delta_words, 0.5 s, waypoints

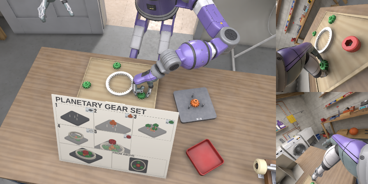R -332 630 752, 19 53 -82, -97 0 -23, 96, tips 15 -12 123, 21 106 124, 4 106 125, -13 107 122. L 15 882 527, -6 92 -38, 99 0 -16, 22, tips 15 -20 124, 15 -69 126, 6 -44 74, -10 -40 66. Base. Camera 905, 0 85 52, 100 0 0

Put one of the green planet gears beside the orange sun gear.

L right 3 up 22 near 1 tipaway 0 close 17t501485497i502515496m500500496r500500496
